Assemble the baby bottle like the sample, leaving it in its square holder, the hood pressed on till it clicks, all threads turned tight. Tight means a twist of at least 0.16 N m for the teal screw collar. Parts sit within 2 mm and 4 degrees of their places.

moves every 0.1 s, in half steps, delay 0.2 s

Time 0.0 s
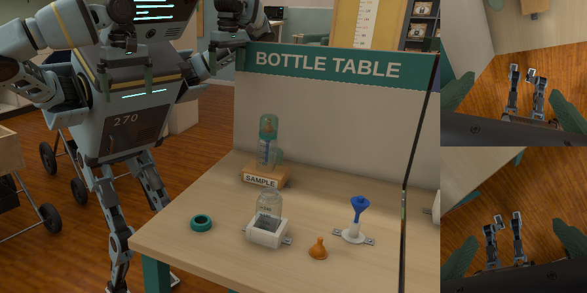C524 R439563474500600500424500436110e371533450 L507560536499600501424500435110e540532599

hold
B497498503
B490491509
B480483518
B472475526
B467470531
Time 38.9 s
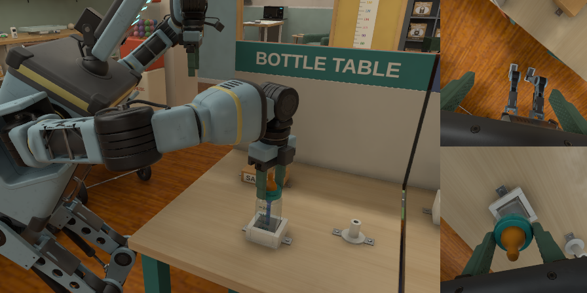C524 R529606423500600500590500544055e462555384 L480560537499600500494500400110e456533604

R500502500503608500500
R500502500500610500500e497486503
R501502501500602500511
R503502500500562500500
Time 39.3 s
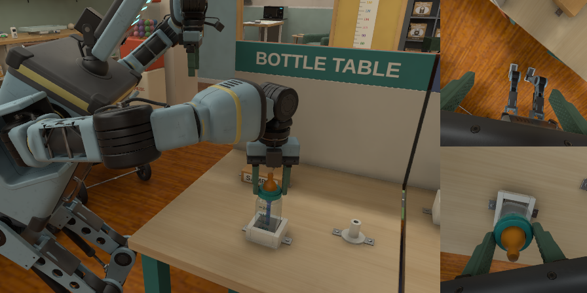C524 R529606423500600500593500464055e462553385 L480560537499600500494500400110e456532604

R501500499501522499500
hold
R499498501500492500500
R499500501500452500500
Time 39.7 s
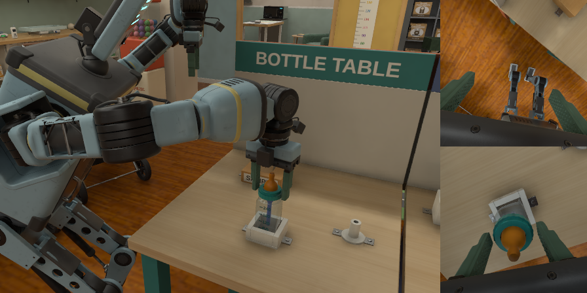C524 R529606423500600500579500439066e462552385 L480560537499600500494500400110e456532604

R500500500499412499500
R500500500497396500500
R500500500497392500500
R501500501497392500500e500504500
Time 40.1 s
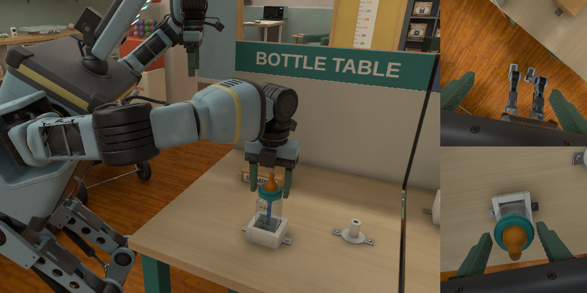C524 R529606423500600500599500489066e462554384 L480560537499600500494500400110e456532604

R500500500499392499500
R500500500500392500500
R500500500499392501500
R500500500497392500500
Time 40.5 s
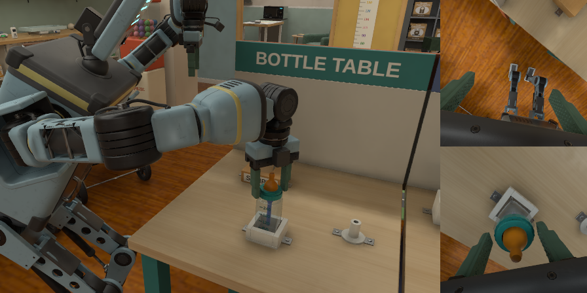C524 R529606423500600500582500557066e462556384 L480560537499600500494500400110e456532604

R500500500499390499500e497500497
R500500500499392499500
R500500500499392499500
R500502500497390500500
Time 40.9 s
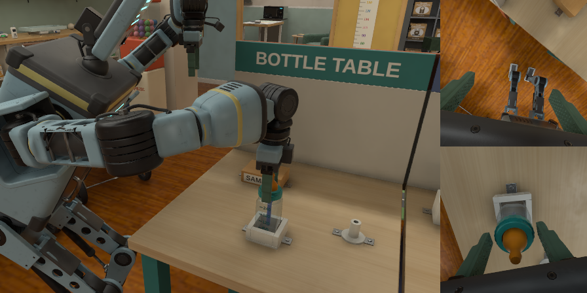C524 R529606423500600500514500599066e463557384 L480560537499600500494500400110e456532604

R500500500497398500500
R500500500500438500500
R500500500500478500500
hold
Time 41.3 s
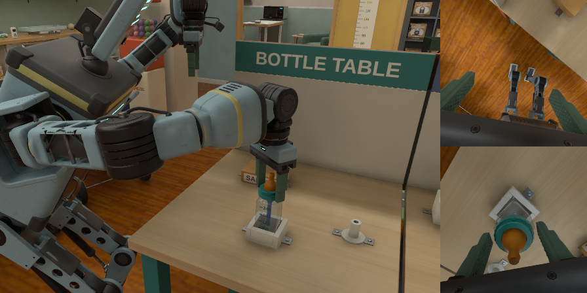C524 R529606423500600500443500582066e463559384 L480560537499600500494500400110e456532604

R501500501500500500484
hold
hold
hold
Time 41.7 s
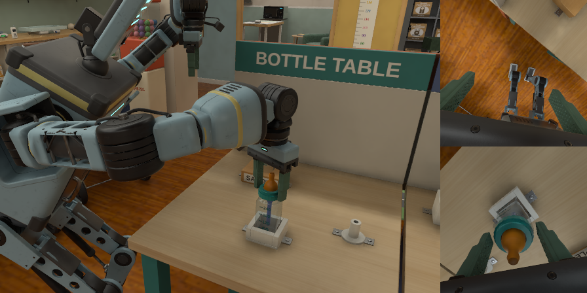C524 R529606423500600500439500580055e463559384 L480560537499600500494500400110e456532604

R500500500500508500500
R500500500500546500495
R500500500503586500500e496488499
R500500500503604500500
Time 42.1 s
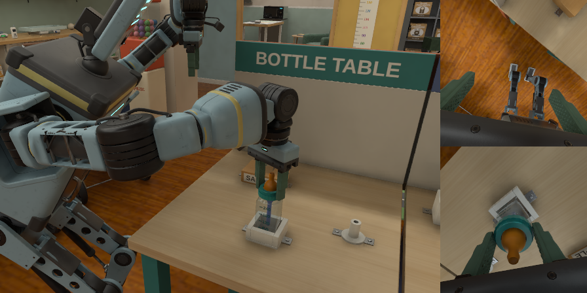C524 R529606423500600500445500583054e463558384 L480560537499600500494500400110e456532604

R500500500503608500500
R500500500501608501500
R500500500503608500500
R500502500503608500500
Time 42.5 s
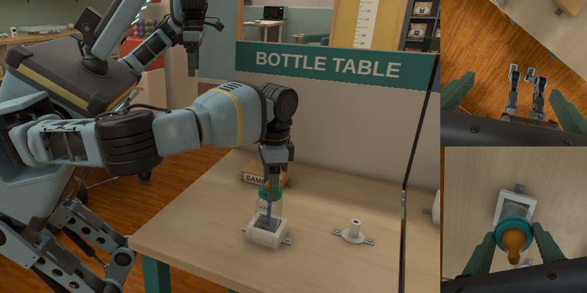C524 R529606423500600500529500596054e463556384 L480560537499600500494500400110e456532604

R500502500503608500500
R500502500503608500500e497490500
R500502500503610500500
R501502499501608499500
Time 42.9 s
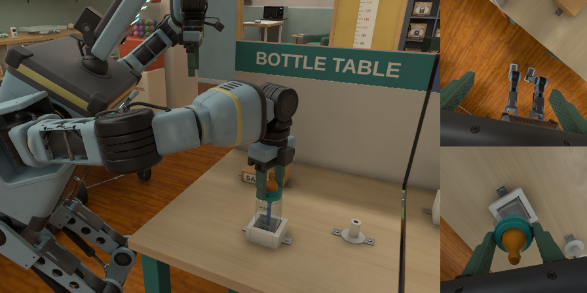C524 R529606423500600500584500554054e462555384 L480560537499600500494500400110e456532604

R501502499501602499500
R501502499501564499500
hold
R499500499500510500500
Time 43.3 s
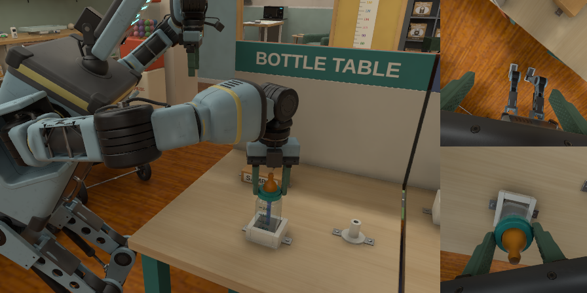C524 R529606423500600500598500481055e462554385 L480560537499600500494500400110e456532604

hold
hold
R499500499500504500525
hold
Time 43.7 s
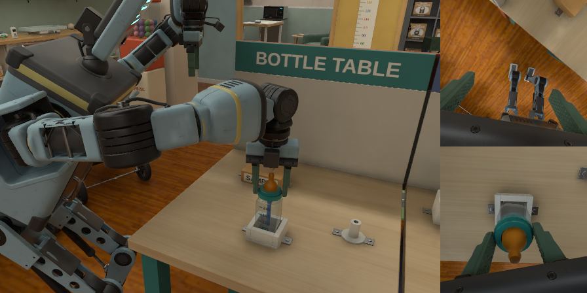C524 R529606423500600500598500479055e462554384 L480560537499600500494500400110e456532604

R500500500
hold
hold
hold
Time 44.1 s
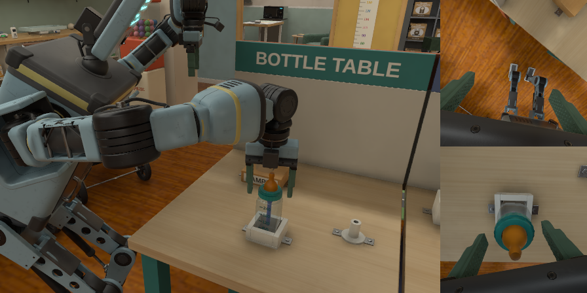C524 R529606423500600500597500477080e462554384 L480560537499600500494500400110e456532604

hold
R500482500 L501510510
R500462500 L503522523
R501436501 L505540542
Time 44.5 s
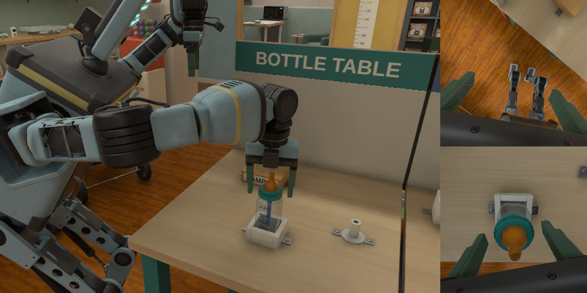C524 R529604423500600500597500477080e462553384 L480561538499600500494500400110e456533605

R500422503497498500500 L508554559
R496426510493492501500e498456527 L509564567
R490440521490484501500e501460530 L508566568
R481454544486476503500 L508568568
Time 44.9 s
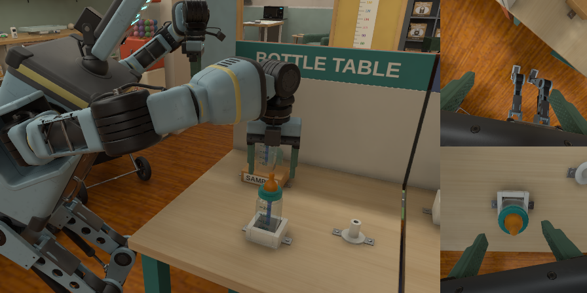C524 R529590424500600498598500480080e462546388 L481571549499600500494500400110e452542615

R474466568483472503489 L509566567
R470476583483468500500 L511566565
R470484586484468498500 L509562561
R470490586486466500500 L507546544
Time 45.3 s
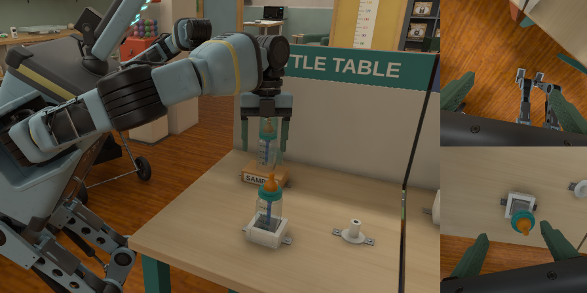C524 R524582437501599487600500501069e464540397 L483586563499600500494500400110e444554626

R471494585486466500500 L504530527e479516515
R474500582487466498500 L501514513e489502506
R477504579487466496500
R480508576489466494500
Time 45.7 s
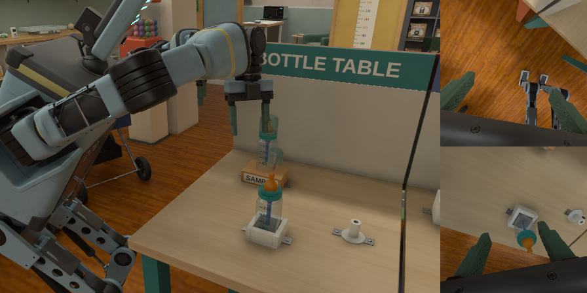C524 R518580456506597477596500526069e466536409 L484594570499600500494500400110e439559629

R484510575490466496500
R488512571490466496500
R490516569490466496500
R491518565490466493500
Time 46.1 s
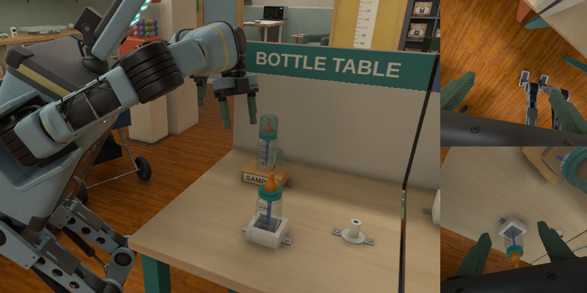C524 R514582474518594472585500553069e468535420 L484594570499600500494500400110e439559629

R494520562492464491500
R500522559493464493500e501500541
R502524557493466493500
R507526555492466491500
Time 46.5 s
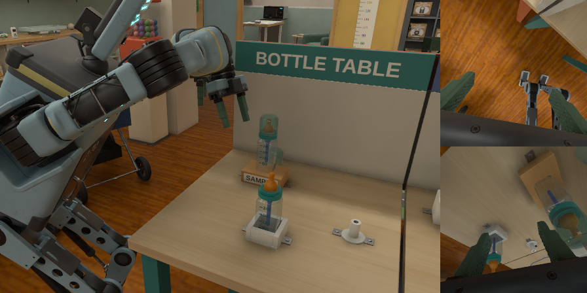C524 R513587488530591472567500574069e469535430 L484594570499600500494500400110e439559629

R508530554493464490500
R512530552496464490500
R515532550496464490500
R521532547494466489500
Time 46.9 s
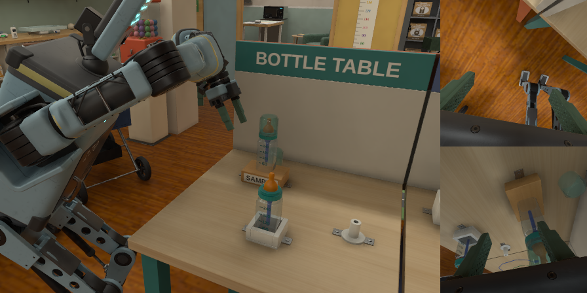C524 R516593500544587478545500589069e470538438 L484594570499600500494500400110e439559629

R525536545496466487500
R531536543496466487500
R535538541497466486500
R542538540500466486500
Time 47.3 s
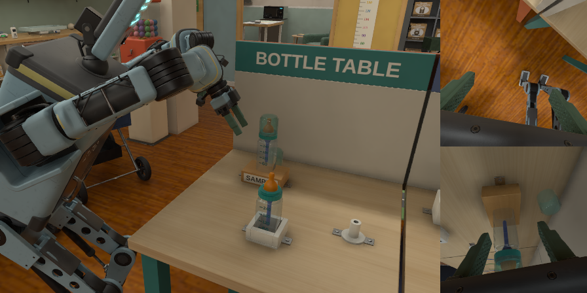C524 R522601509556582487521501598069e471542443 L484594570499600500494500400110e439559629

R548540537500466486500
R556542534500466483500
R565542534502468482500
R572538530503472480500e510538513
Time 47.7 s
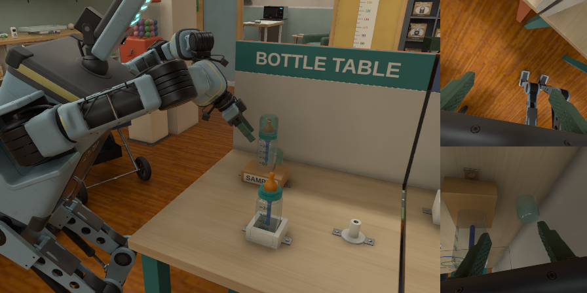C524 R533610518567574503496500600069e474550444 L484594570499600500494500400110e439559629

R572534525503476480500
R559524517503484480500
R544514510503490483500
R524506504503496489500
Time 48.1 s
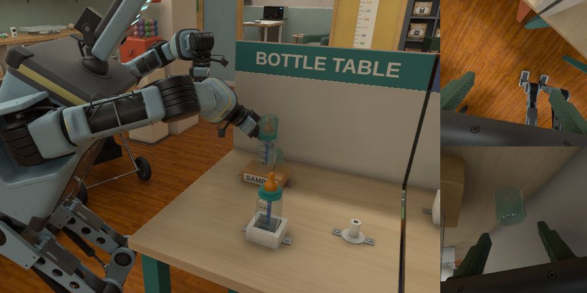C524 R546617522574565514481501598069e476558447 L484594570499600500494500400110e439559629

hold
hold
hold
R510508499
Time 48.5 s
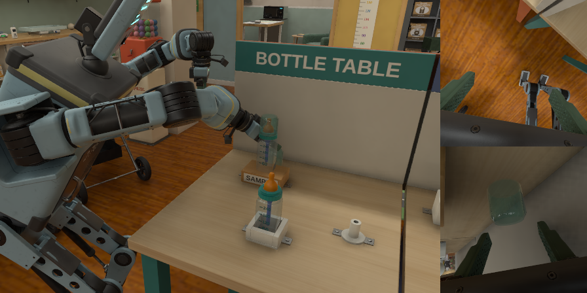C524 R549618523577561516480500598069e476560447 L484594570499600500494500400110e439559629

R518520499
R514538500501500501500
R506548500
R501544499
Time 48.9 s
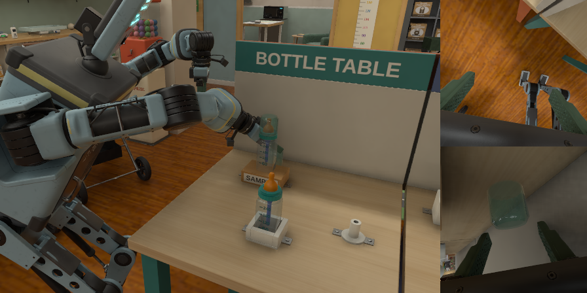C524 R552624522577562516480500598069e476564448 L484594570499600500494500400110e439559629

R500530500
R500514500
hold
hold
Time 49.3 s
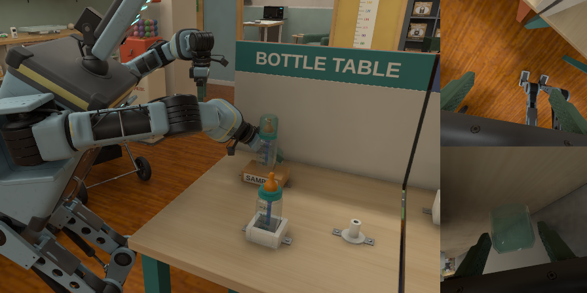C524 R552629522577562516480500598069e477568449 L484594570499600500494500400110e439559629

R500500500500500500477
hold
hold
hold
hold
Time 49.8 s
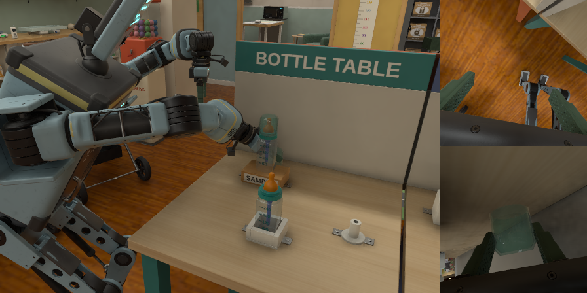C524 R552629522577562516480500598055e477568449 L484594570499600500494500400110e439559629

hold
R500482500e497482497
R497464500e497470497
R482450501 L500500500
R462446504
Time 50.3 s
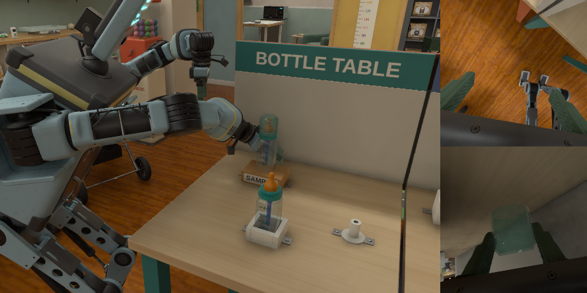C524 R551624522577562516480500598054e476565449 L484594570499600500494500400110e439558629

R441444500
R422444492
R418444477e489436463
R420444461499500501500e485432453
